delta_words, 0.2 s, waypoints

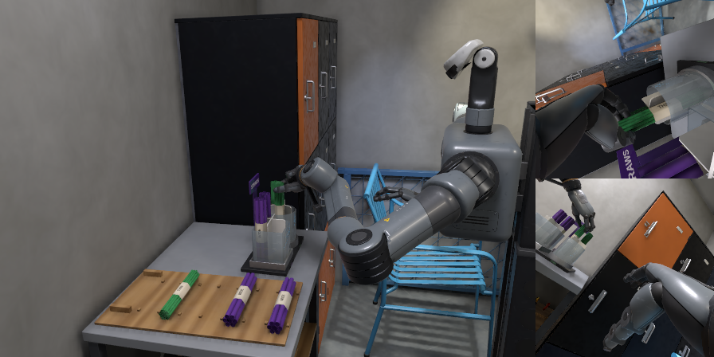R 397 601 1483, -74 62 27, -58 -78 22, 96, tips 17 -13 122, 29 106 123, 6 107 125, -18 107 121. L 27 449 1325, -79 39 46, -51 -2 -86, 25, tips 16 -26 123, 25 -66 125, 6 -68 125, -14 -43 57. Base. Camera 663, -1 30 95, 100 4 0

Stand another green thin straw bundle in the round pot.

R right 0t500500500 L down 6 tipaway 0 close 15t500488497i500505499m500508497r500500500 B500500500
